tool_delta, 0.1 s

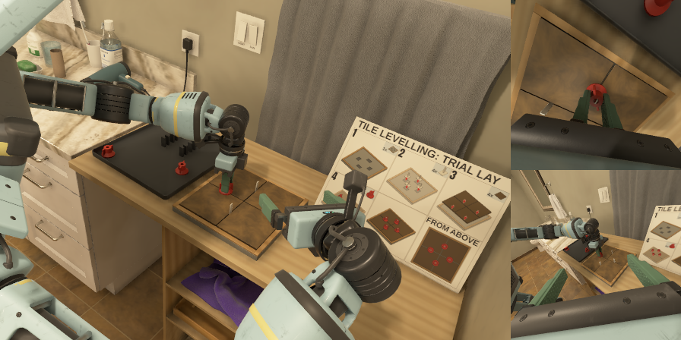R 128 429 518, -27 31 91, 96 4 27, 110. L 9 704 885, 0 100 0, 28 0 96, 20. Base. Camera 752, 8 59 81, 99 -13 0

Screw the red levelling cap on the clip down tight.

R500500500 L500500501500500512480 B500500500
